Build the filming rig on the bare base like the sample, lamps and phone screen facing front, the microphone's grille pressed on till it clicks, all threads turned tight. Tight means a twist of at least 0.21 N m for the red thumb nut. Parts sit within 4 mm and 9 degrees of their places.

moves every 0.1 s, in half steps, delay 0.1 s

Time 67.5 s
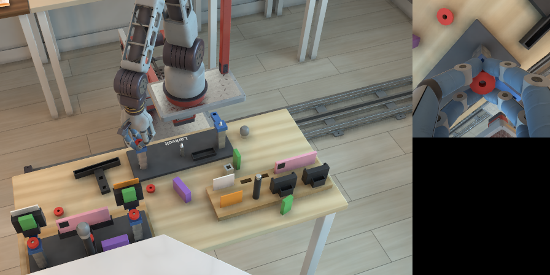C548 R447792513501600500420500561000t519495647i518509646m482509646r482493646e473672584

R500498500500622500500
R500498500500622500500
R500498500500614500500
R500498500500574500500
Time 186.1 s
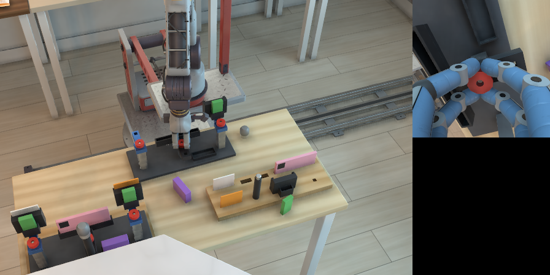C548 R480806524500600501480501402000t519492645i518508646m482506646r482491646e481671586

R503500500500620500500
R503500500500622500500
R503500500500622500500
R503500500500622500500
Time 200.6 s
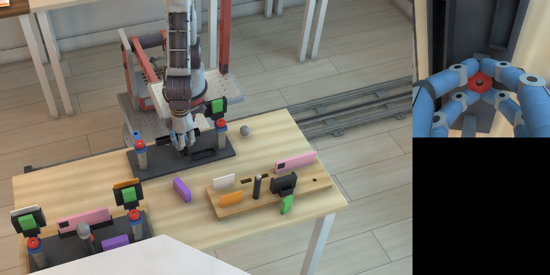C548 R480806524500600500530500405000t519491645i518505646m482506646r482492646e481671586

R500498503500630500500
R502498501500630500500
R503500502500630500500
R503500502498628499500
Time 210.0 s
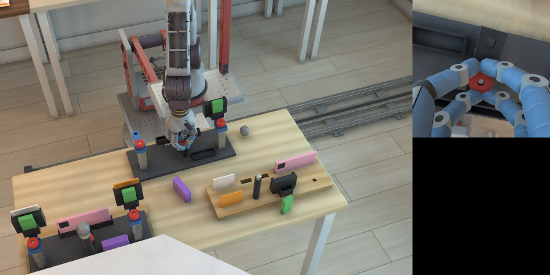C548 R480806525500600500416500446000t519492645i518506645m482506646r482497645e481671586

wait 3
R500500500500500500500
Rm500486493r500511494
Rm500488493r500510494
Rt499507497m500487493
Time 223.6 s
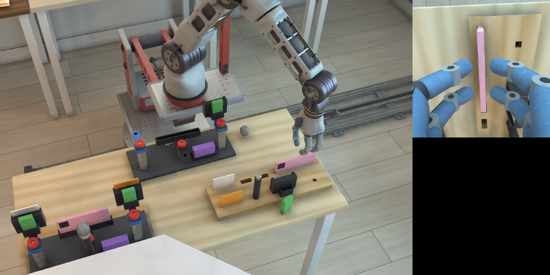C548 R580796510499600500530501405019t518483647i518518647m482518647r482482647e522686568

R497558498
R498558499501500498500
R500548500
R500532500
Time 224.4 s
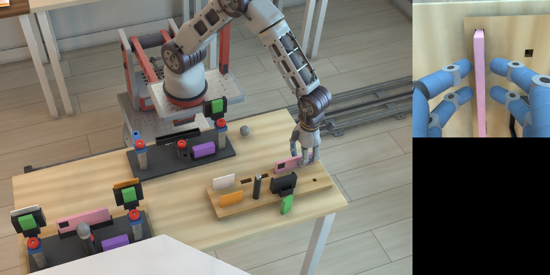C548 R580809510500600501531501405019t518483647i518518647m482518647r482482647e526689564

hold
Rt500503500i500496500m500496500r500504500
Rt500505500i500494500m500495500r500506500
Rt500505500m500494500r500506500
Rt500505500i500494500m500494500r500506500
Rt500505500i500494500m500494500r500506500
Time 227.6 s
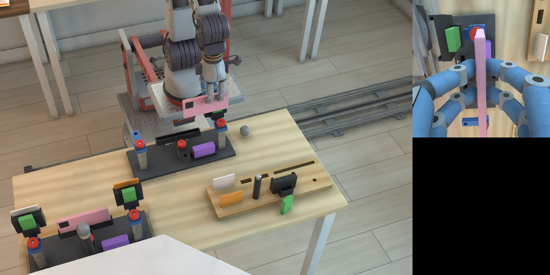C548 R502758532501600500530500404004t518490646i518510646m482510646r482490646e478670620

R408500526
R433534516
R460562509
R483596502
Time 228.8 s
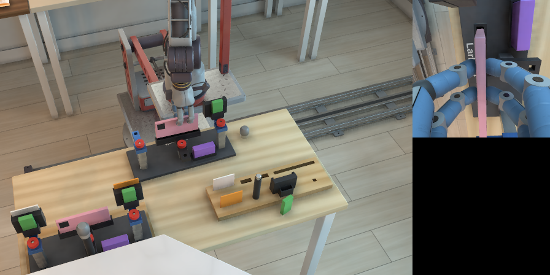C548 R481791538499600500529500404004t518490646i518510646m482510646r482490646e481669612

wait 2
R500502500498498499500
R500506500
R500508500
R500510500
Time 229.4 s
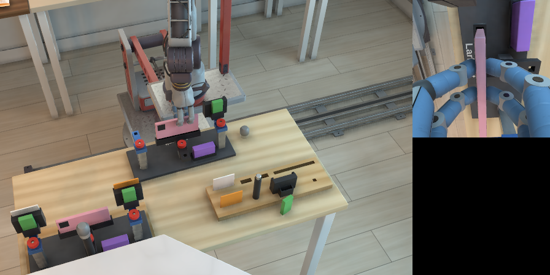C548 R481792538500600499529499404004t518490646i518510646m482510646r482490646e481669612

R500510500
R500510500
R498510499
R498510499
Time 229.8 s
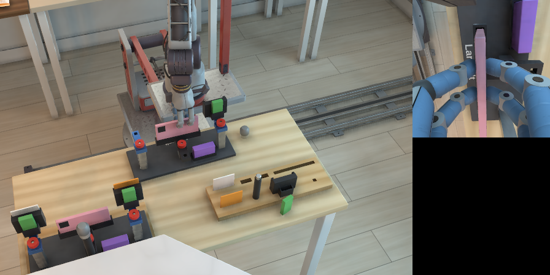C548 R481794538500600499529499404004t518490646i518510646m482510646r482490646e481669610

R500510500
R500508500
hold
hold
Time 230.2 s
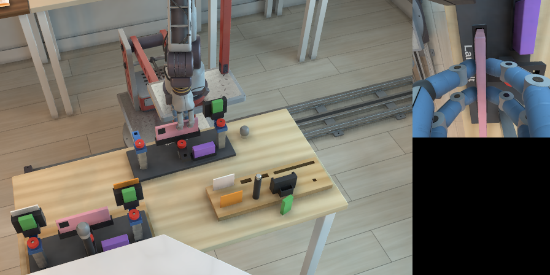C548 R481796538500600499529499404004t518490646i518510646m482510646r482490646e481669608

hold
R500500500501500498500t500508497i500488495m500489495r500512495
R500502500t500499500i500499500m500499500r500501500
Ri500501500m500501500r500499500
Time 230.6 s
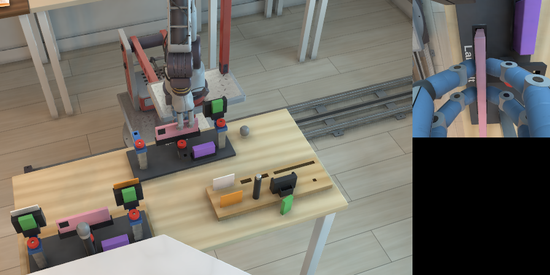C548 R481796538501600500529500404005t518489646i518511646m482511646r482490647e481669608

hold
Rt500500499i500501499m500500499r500500499
Rt500499500m500501500r500499500
Rt500495500i500505500m500505500r500495500
Rt500495500m500506500r500494500
Rm500504500r500496500
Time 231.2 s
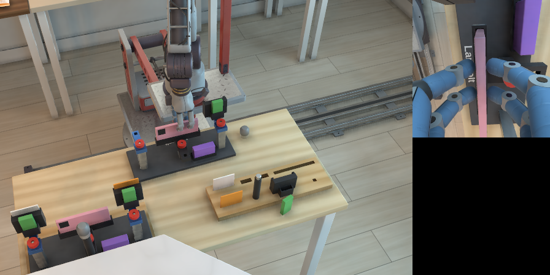C548 R481796538501600500529500404016t518484646i518516646m482516646r482484647e481669607

R500488500i500502500r500498500
R500468500t500496500i500505500m500504500r500495500
R505448497
R516442490
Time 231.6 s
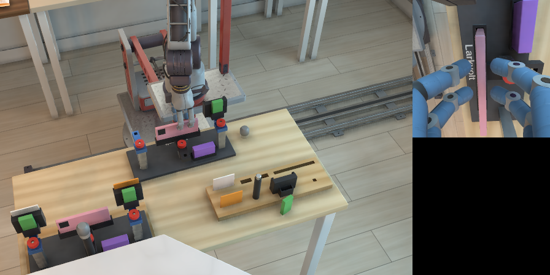C548 R481791538501600500529500404024t518480646i518520647m482520646r482480647e481669612

R533444478r500499500
R553454463
R574468449
R593482438500500500500
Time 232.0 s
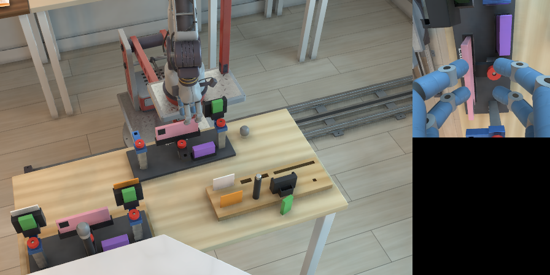C548 R491781531500600500529500404027t518479646i518522647m482521646r482478647e481669611

R607494430
R614504425
R616512422
R616514422
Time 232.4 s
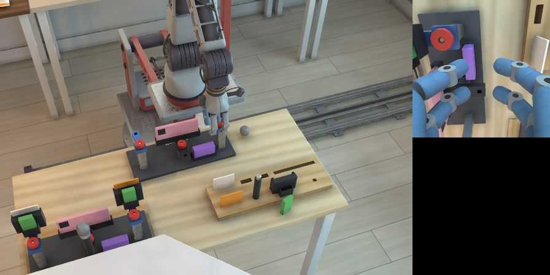C548 R513781516500600500529500404027t518479646i518522647m482521646r482478647e487670593

R618516420500498500500
R618518420
R618522420
R615524423
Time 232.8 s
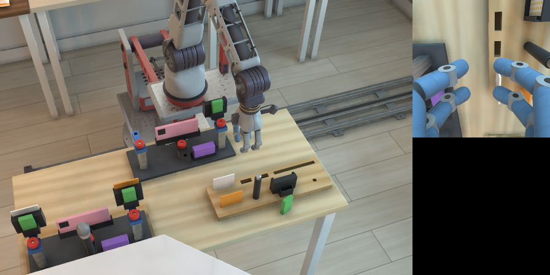C548 R537785500499600501530501405027t518479646i518522647m482521646r482478647e499676574

R607528427
R594532437
R570532451
R542532470
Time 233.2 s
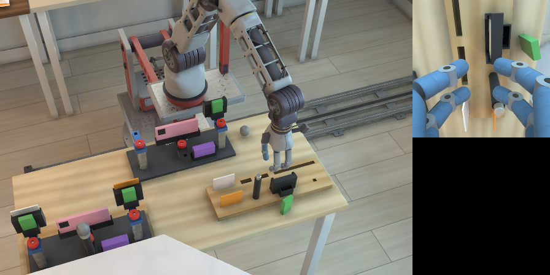C548 R556791487499600501530501405027t518479646i518522647m482521646r482478647e512686559

R518522487
R505512497
R501502498
hold
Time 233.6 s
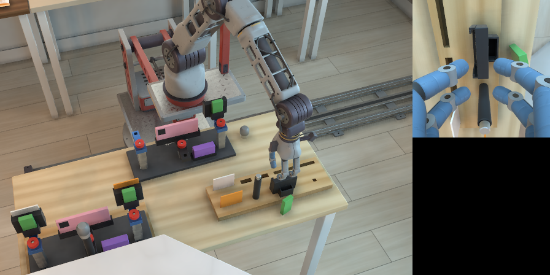C548 R558794485500600500530500405027t518479646i518522647m482521646r482479647e514688557

hold
R510518503
R522536505498498499500
R522558505
R512562502
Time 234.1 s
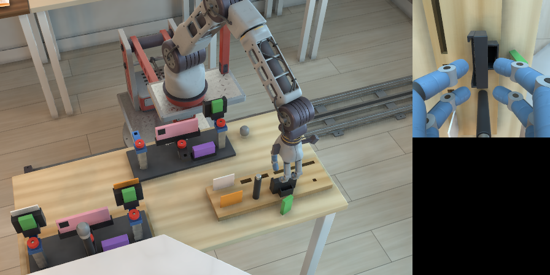C548 R561800486500600500531500405027t518479646i518522647m482521646r482479647e517690555

R504554501
R502534501
R500516500
hold
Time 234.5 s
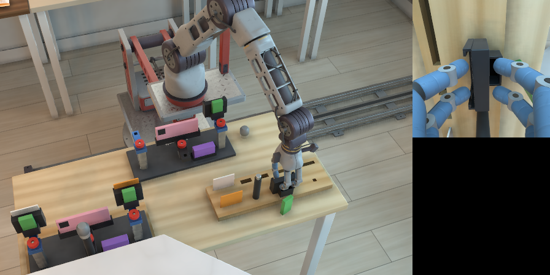C548 R562808486500600500531500405027t518479646i518522647m482521646r482479647e519693552

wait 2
Rt500502500i500497500m500497500r500504500
Rt500504500i500495500m500496500r500505500
Ri500495500m500496500r500505500
Rt500504500i500495500m500495500r500505500
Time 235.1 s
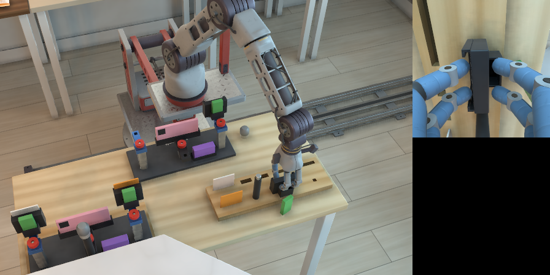C548 R562808486500600500531500405021t518482646i518519647m482519646r482482647e519693552

Rt500504500i500495500m500495500r500505500
Rt500504500i500495500m500495500r500505500
Rt500502499i500495498m500496498r500505498
Rt500508496i500487494m500487494r500514494
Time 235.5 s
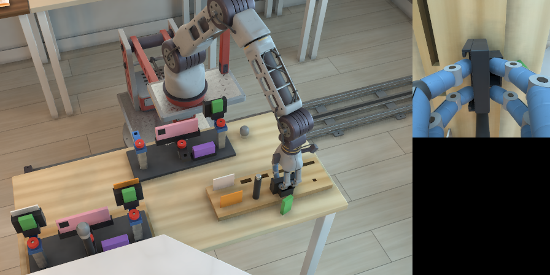C548 R562808486500600500531500405015t518484647i518515647m482516647r482485647e519692552

Rt500514494i500479490m500479490r500522489
Rt500515494i500478490m500478490r500523489
Rt500514494
hold
hold
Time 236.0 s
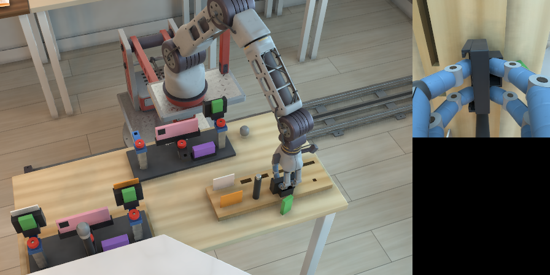C548 R562808486500600500531500405012t518485646i518514646m482515646r482486646e519693552

R500478500i500479490
R499454502
R496422502
R488404503
R474396507
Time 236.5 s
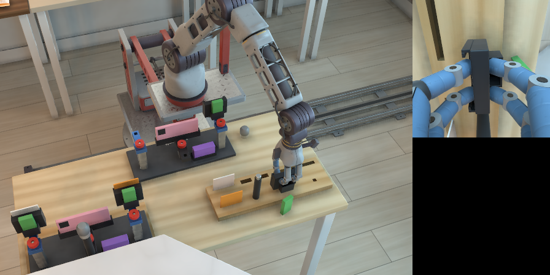C548 R562800486500600500531500405012t518485646i518514646m482515646r482486646e517690555

R462406513
R447422519
R431434522
R416450528
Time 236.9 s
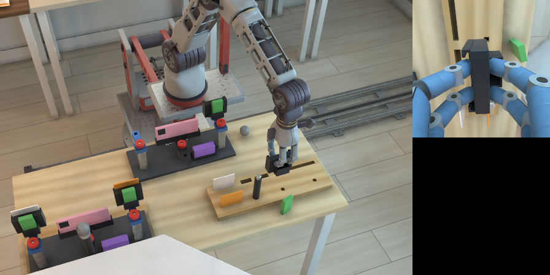C548 R553780489500600500531499405012t518485646i518514646m482515646r482486646e506680566

R403462532
R389476537
R379486539
R374498540
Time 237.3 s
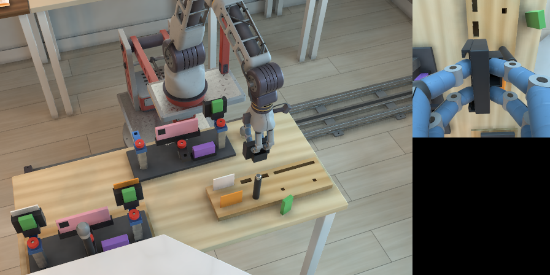C548 R533773496501600499531499405012t518485646i518514646m482515646r482486646e494674578

R371502543503500500500
R371504543
R371504543500502500500
R369506542
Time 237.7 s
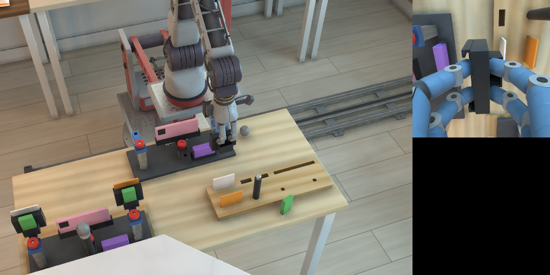C548 R507773504502600500531500405012t518485646i518514646m482515646r482486646e485670590

R368504543
R369504542502500501500
R369504542
R369506542
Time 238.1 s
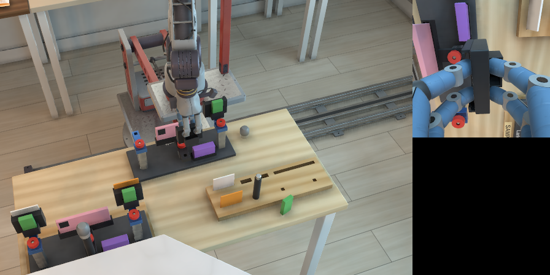C548 R481774513502600500530499405012t518485646i518514646m482515646r482486646e481669599

R371504543502500501500
R374504540
R379502539
R400502533
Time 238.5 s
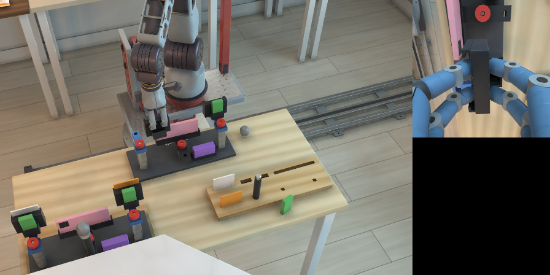C548 R458775521503600500530499405012t518485646i518514646m482515646r482486646e480669602

R424504524
R456512511
R480516502
R496512499
